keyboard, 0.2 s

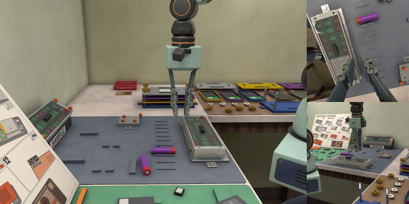R 82 231 673, 0 100 0, -100 0 -1, 20. Base. Camera 1146, 0 30 95, 100 0 0

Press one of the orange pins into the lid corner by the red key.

> a39 r3 w24
